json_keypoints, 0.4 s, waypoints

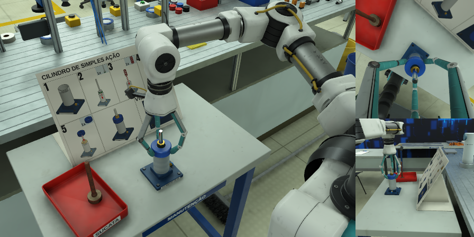R 479 -6 112, 0 0 -100, 0 -100 0, 50, tips 0 -31 198, 27 17 199, -27 16 199. Camera -2 392 742, 55 -53 -64, -68 -74 2
{"arm": {"points": [478.8, -5.7, 231.9, 478.9, 29.2, 111.9, 478.6, -40.8, 112.0], "thumb": [0.0, -30.6, 197.9], "index": [26.9, 17.4, 198.6], "middle": [-27.1, 16.2, 198.5]}}

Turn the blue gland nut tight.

{"arm": {"points": [478.5, -6.4, 231.7, 503.4, 7.1, 111.9, 454.9, -19.6, 111.6], "thumb": [0.0, 11.6, 181.9], "index": [-26.0, -15.6, 170.7], "middle": [25.4, -15.4, 170.9]}}
